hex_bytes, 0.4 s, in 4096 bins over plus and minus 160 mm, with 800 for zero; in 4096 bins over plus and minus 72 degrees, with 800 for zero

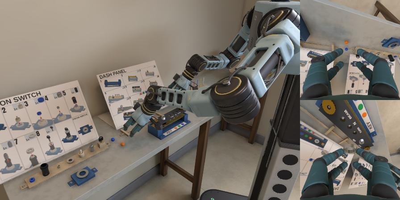R 107 473 999, -57 82 -6, 10 0 -99, 27, tips 18 -21 131, 19 22 131, -19 15 129, -19 -14 130. L -70 503 758, -46 84 29, -53 0 -85, 31, tips 18 24 131, 19 -24 131, -19 -24 131, -19 24 131. Base. Camera 1454, 0 44 90, 100 -1 0

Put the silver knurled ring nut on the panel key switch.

7CF8F889B7D97FB7C1E40800800800800800800800800800800800800801805801800800800B81800800800800800800800800800800800800800800800
